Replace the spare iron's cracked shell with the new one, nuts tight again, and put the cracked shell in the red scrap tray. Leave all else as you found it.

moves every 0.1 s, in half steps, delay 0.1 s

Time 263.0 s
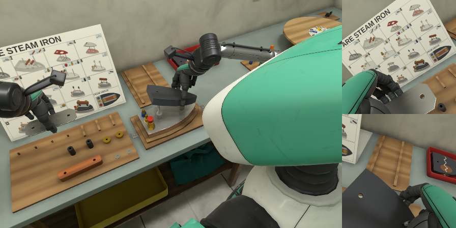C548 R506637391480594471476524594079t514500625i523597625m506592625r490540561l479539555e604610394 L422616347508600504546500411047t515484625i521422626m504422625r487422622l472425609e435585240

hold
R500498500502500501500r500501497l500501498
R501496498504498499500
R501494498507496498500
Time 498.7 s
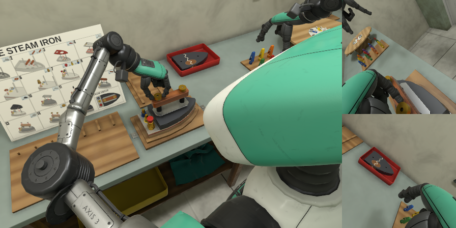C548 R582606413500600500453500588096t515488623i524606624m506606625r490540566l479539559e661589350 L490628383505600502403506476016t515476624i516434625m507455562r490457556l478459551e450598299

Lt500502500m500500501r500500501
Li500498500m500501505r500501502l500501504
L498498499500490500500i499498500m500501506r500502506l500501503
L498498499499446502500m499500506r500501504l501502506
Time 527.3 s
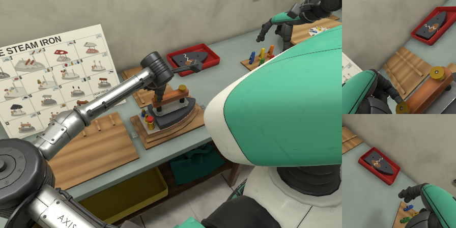C548 R582605413500600500453500588096t515488623i524606624m506606625r490540566l479539559e661589350 L490629382498600505525505403008t516468624i515436625m507455563r489457556l478458551e444579287

L497498501500512500500
L497498501500520500500
L497498501500522500500
L499498502502522501500
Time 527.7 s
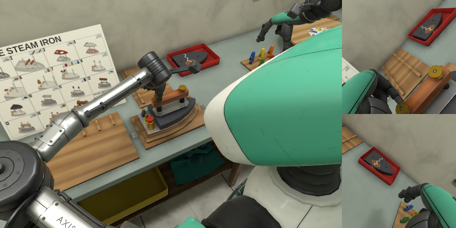C548 R582605413500600500453500588096t515488623i524606624m506606625r490540566l479539559e661589350 L490629382499600504517505402008t517468624i515436625m507455563r489457556l478458551e443580286

L499498502502524501500t496463481i508540477
L499498502502524501500
hold
hold
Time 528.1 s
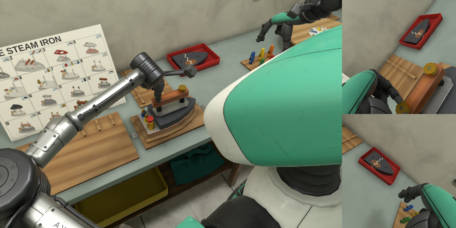C548 R582605413500600500453500588096t515488623i524606624m506606625r490540566l479539559e661589350 L490629382499600505503505400008t517468624i515436625m507455563r489457556l478458551e442581284

hold
L499498504500510500500
L499498504500516500500e498498495
L499498504501520498500
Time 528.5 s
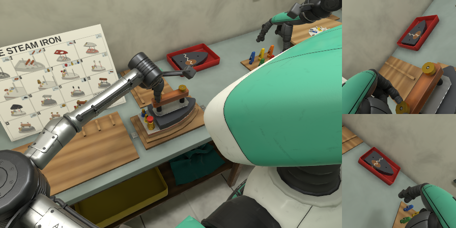C548 R582605413500600500453500588096t515488623i524606624m506606625r490540566l479539559e661589350 L490629382500600505498505400008t516468624i515436625m507455563r489457556l478458551e442581284

L499498504500520500500
L499498504502520501500
L499498504502518501500t495463481
hold
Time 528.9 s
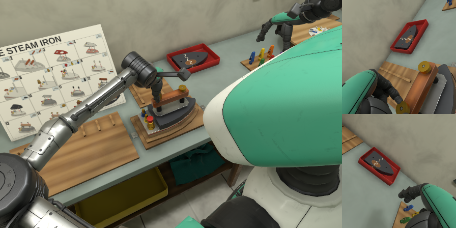C548 R582605413500600500453499588096t515488623i524606624m506606625r490540566l479539559e660590350 L490629382500600505488505401008t517468624i515436625m507455563r489457556l478458551e441583283

hold
hold
L499498502500506500500
hold
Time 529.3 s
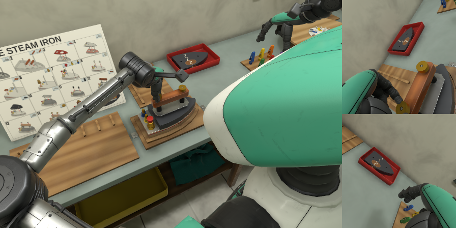C548 R582605413500600500453499588096t515488623i524606624m506606625r490540566l479539559e660590350 L490629382500600505484505401008t517468624i515436625m507455563r489457556l478458551e441583283

L499498504500506500500
L499498502502508501500
L499498502502508501500
L499498504500508500500
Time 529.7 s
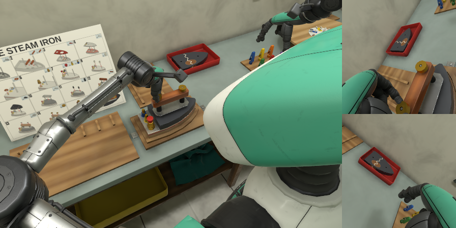C548 R582605413500600500453500588096t515488623i524606624m506606625r490540566l479539559e660590350 L490629382500600505481505402008t517468624i515436625m507455563r489457556l478458551e441583283

L499498504500506500500t494463481
L499498502502506501500
L499498502502506501500
L499498504500508500500
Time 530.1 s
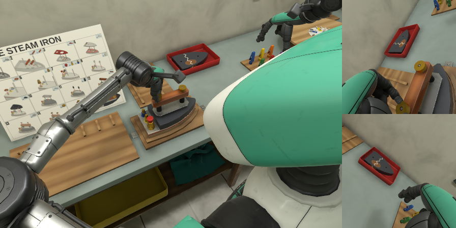C548 R582605413500600500453500588096t515488623i524606624m506606625r490540566l479539559e660590350 L490629382500600505478505402008t516468624i515436625m507455563r489457556l478458551e441584283

L499498504500508500500
hold
L499498502503506499500
L499498502503508499500
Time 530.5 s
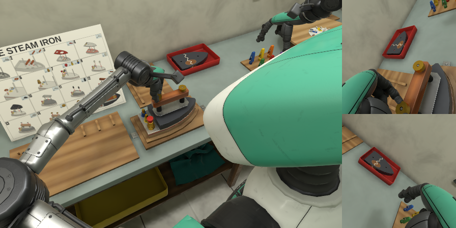C548 R582605413500600500453500588096t515488623i524606624m506606625r490540566l479539559e660590350 L490629382501600505475505403008t516469624i515436625m507455563r489457556l478458551e441584283

L499498504500508500500
L499498504500508500500
hold
L499498502502506501500
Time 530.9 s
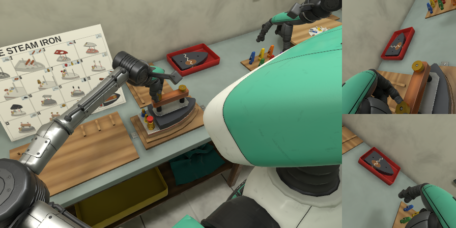C548 R582605413500600500453500588096t515488623i524606624m506606625r490540566l479539559e660590350 L490629382501600505471505404008t516468624i515436625m507455563r490457556l478458551e441585283

hold
hold
L499498504500510500500
L499498504500518500500t494463481i507541476
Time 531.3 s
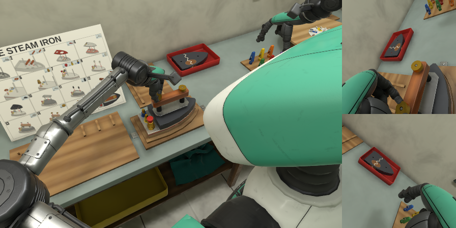C548 R582605413500600500453500588096t515488623i524606624m506606625r490540566l479539559e660590350 L490629382501600505470505405008t516468624i515436625m507455563r489457556l478458551e441585283

L499498504502522501500
L499498504503522499500
L501498503501520498500e501506503
L501498503500520500500
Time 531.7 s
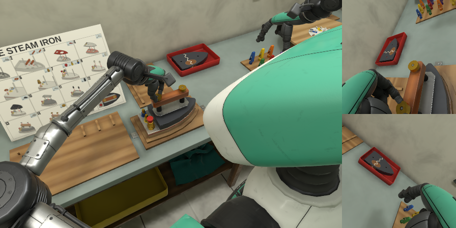C548 R582605413500600500453500588096t515488623i524606624m506606625r490540566l479539559e660589350 L489629382502600505458505409008t516469624i516436625m507455563r489457556l478458551e440587283

hold
L501498503502508501500
hold
hold
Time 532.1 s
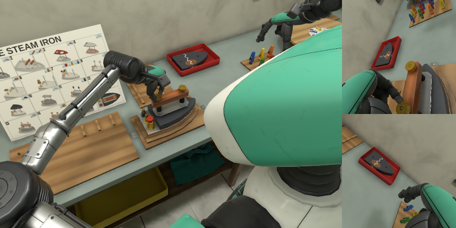C548 R582605413500600500453500588096t515488623i524606624m506606625r490540566l479539559e661589350 L489629382502600505452505412008t516469624i516436625m507455563r489457556l478458551e441588283

L501498503500504500500
L501500503500506500500
L501500503500508500500
L501498503500508500500
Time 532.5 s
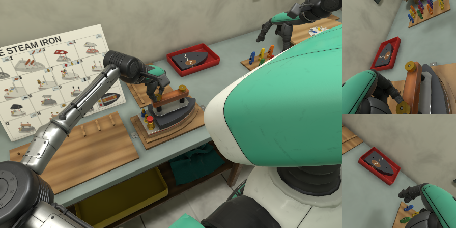C548 R582605413500600500453500588096t515488623i524606624m506606625r490540566l479539559e661589350 L489629382502600504451505413008t515469624i516436625m507455563r489457556l478458551e441588283

L501498503500508500500
L501500503502508501500
L501498503503508499500
L501498503501508498500
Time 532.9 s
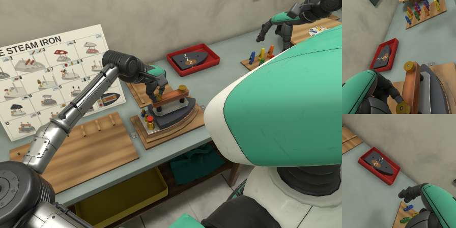C548 R582605413500600500453500588096t515488623i524606624m506606625r490540566l479539559e661589350 L489629382502600505448505415008t515469624i516436625m507455563r490457556l478458551e441589284

L501500503500508500500
L501500503500508500500
L501498503500508500500
L501498503500508500500
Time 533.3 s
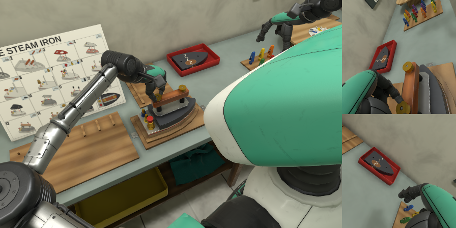C548 R582605413500600500453500588096t515488623i524606624m506606625r490540566l479539559e661589350 L489629382503600504445505417008t515469624i516436625m507455563r489457556l478458551e441589284

L501500503502508501500
L501500503502508501500
L501498503500508500500
L501498503500508500500
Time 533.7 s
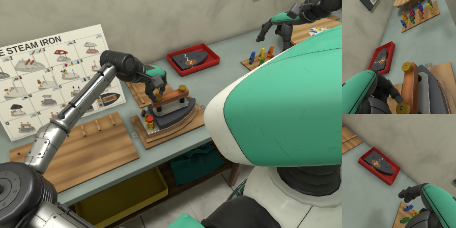C548 R582605413500600500453500588096t515488623i524606624m506606625r490540566l479539559e661589350 L489629382502600504442505419008t515469624i516436625m507455563r489457556l478458551e441590285

hold
hold
L501500503500506500500
hold
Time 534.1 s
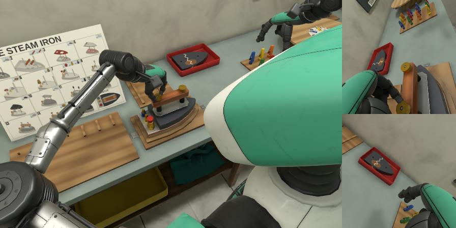C548 R582605413500600500453500588096t515488623i524606624m506606625r490540566l479539559e661589350 L489629382503600504441505420008t515469624i516436625m507455563r489457556l478458551e441590285

L501498503500508500500t496463481i506540477
L501498503502508501500
L501500503503508499500
L501500503501508498500
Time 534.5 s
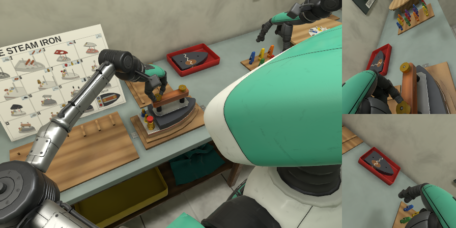C548 R582605413500600500453500588096t515488623i524606624m506606625r490540566l479539559e661589350 L489629382503600504438505422008t515469624i516436625m507455563r489457556l478458551e441591285

L501500503500508500500
L501500503500508500500
L501498503500508500500
L501500503500508500500
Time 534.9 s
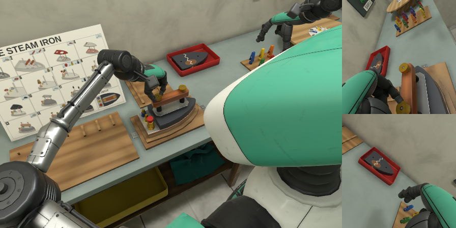C548 R582605413500600500453500588096t515488623i524606624m506606625r490540566l479539559e661589350 L489628382503600504435505424008t515469624i516436625m507455563r489457556l478458551e442591286

hold
L501498503502508501500
hold
L501500503500508500500
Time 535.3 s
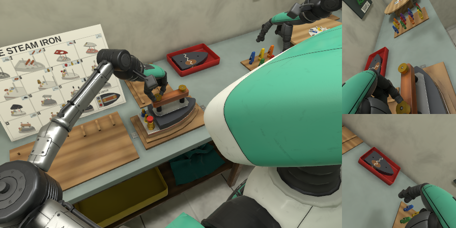C548 R582605413500600500453500588096t515488623i524606624m506606625r490540566l479539559e661589350 L489628382503600504433505426008t515469624i516436625m507455563r489457556l478458551e442592286

L501500503500508500500
L501500503500508500500
L501500503500508500500
L501500503500508500500
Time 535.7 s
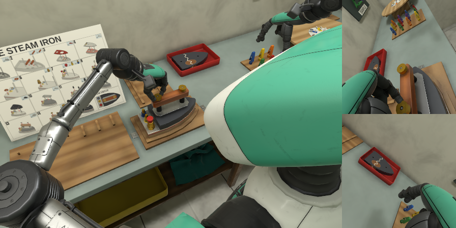C548 R582605413500600500453500588096t515488623i524606624m506606625r490540566l479539559e661589350 L489629382503600503430505428008t515469624i516436625m507455563r489457556l478458551e442592287

L501500503502508501500
L501500503502508501500
hold
hold
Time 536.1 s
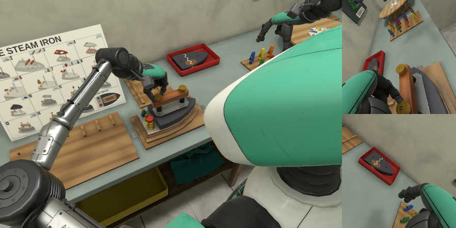C548 R582605413500600500453500588096t515488623i524606624m506606625r490540566l479539559e661589350 L489628382503600504428505431008t515469624i516436625m507455563r489457556l478458551e442593287

L501500503501506498500
hold
L501500503500508500500
hold
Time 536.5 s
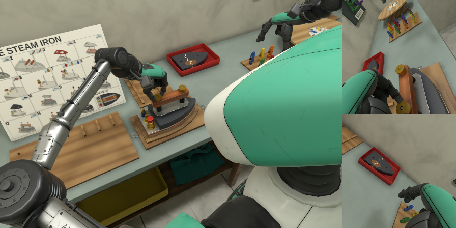C548 R582605413500600500453500588096t515488623i524606624m506606625r490540566l479539559e661589350 L489628382504600504427505432008t515469624i516436625m507455563r489457556l478458551e442593288

L501500503500508500500
L502500501500508500500
L502500501500508500500
L501500503500508500500
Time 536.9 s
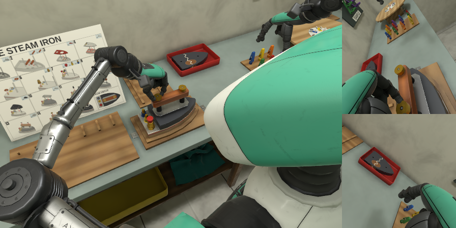C548 R582605413500600500453500588096t515488623i524606624m506606625r490540566l479539559e661589350 L489628382504600503424505435008t515469624i516436625m507455563r490457556l478458551e443593288

L501500503500508500500
L502500501500508500500
L502500501500508500500
L501500503500508500500t497463482
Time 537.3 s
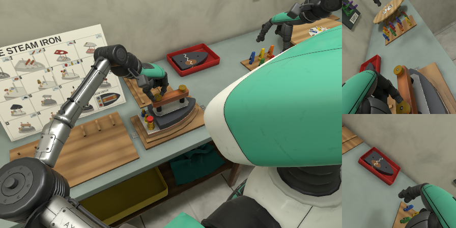C548 R582605413500600500453500588096t515488623i524606624m506606625r490540566l479539559e661589350 L489628382504600503422505437008t515469624i516436625m507455563r489457556l478458551e443594289

L502500501502508501500
hold
L502500501500508500500
hold
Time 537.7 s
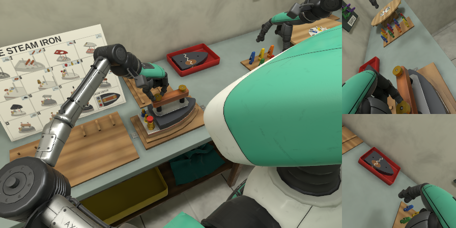C548 R582605413500600500453500588096t515488623i524606624m506606625r490540566l479539559e661589350 L489628382503600504421505439008t516469624i516436625m507455563r489457556l478458551e443594289

L502500501501508498500e502496505
L502500501501508498500
L502500501500508500500
hold
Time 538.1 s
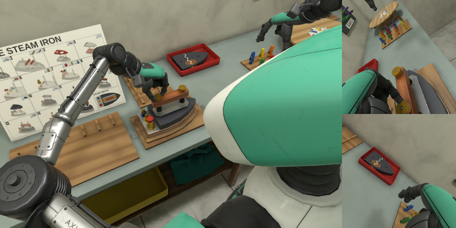C548 R582605413500600500453500588096t515488623i524606624m506606625r490540566l479539559e661589350 L489628383504600503418505443008t516469624i516436625m507455563r490457556l478458551e444593290

L502500501500506500500
hold
hold
L502500501500504500500
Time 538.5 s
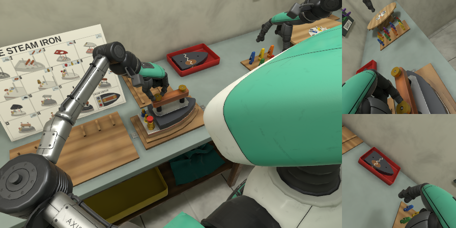C548 R582605413500600500453500588096t515488623i524606624m506606625r490540566l479539559e661589350 L489628383504600503417505444008t516469624i516436625m507455563r489457556l478458551e444594290

L502500501500506500500
L502500501500506500500
L502500501500508500500
hold
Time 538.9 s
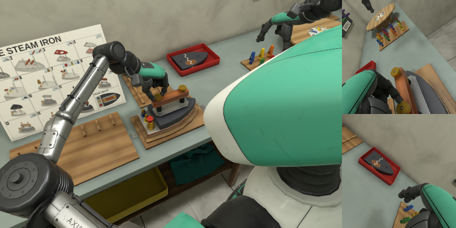C548 R582605413500600500453500588096t515488623i524606624m506606625r490540566l479539559e661589350 L489628383504600503416505445008t516469624i516436625m507455563r490457556l478458551e444594291

L502500501500508500500
hold
L502500501500508500500
hold
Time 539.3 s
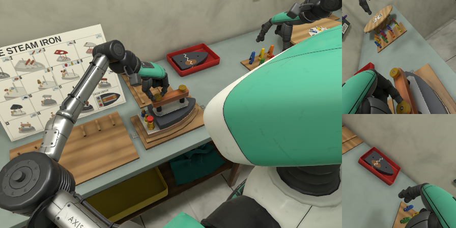C548 R582605413500600500453500588096t515488623i524606624m506606625r490540566l479539559e661589350 L489628383504600503414505449008t516469624i516436625m507455563r489457556l478458551e445594292

L500500500500508500500
hold
L502500501501508498500
hold
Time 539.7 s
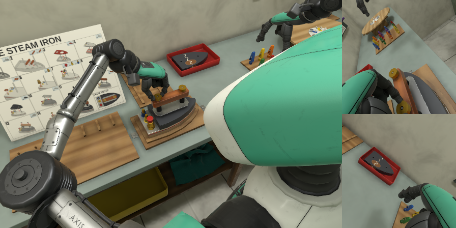C548 R582605413500600500453500588096t515488623i524606624m506606625r490540566l479539559e661589350 L489628383504600502413505451008t517469624i516436625m507455563r489457556l478458551e445594292

Lt495462481
hold
hold
L502500501500504500500
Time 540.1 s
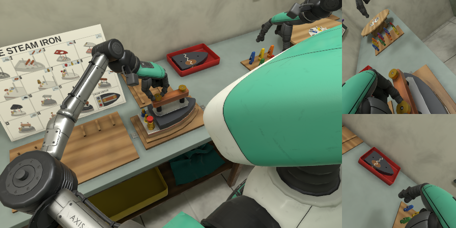C548 R582605413500600500453500588096t515488623i524606624m506606625r490540566l479539559e661589350 L489628383505600503412505452008t517469624i516436625m507455563r489457556l478458551e445595293

L502500501500506500500
L502500501500508500500
L503500499500508500500
hold
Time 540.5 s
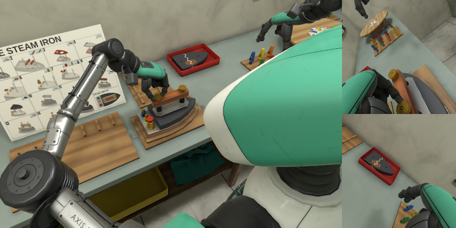C548 R582605413500600500453500588096t515488623i524606624m506606625r490540566l479539559e661589350 L489628383505600502411505454008t517469624i516436625m507455563r489457556l478458551e446595293

L502500501500506500500
L502500501500508500500
L502500501500508500500
L502500501500508500500
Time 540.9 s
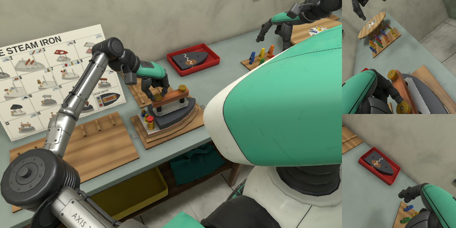C548 R582605413500600500453500588096t515488623i524606624m506606625r490540566l479539559e661589350 L489628383505600502410505457008t517469624i516436625m507455563r489457556l478458551e446595294

L503500499500508500500
hold
hold
L500500500500506500500
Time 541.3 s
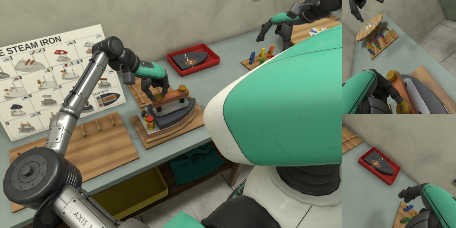C548 R582605413500600500453500588096t515488623i524606624m506606625r490540566l479539559e661589350 L489628383504600502409505459008t517469624i516436625m507455563r490457556l478458551e447595294

Lt494462481
L502500501500506500500
L502500501500508500500
hold
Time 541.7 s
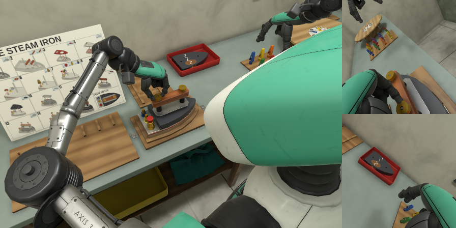C548 R582605413500600500453500588096t515488623i524606624m506606625r490540566l479539559e661589350 L489628383504600502408505461008t517469624i516436625m507455563r489457556l478458551e447595295

L500500500501508498500
L501500498503508499500
L503500499502508501500
hold
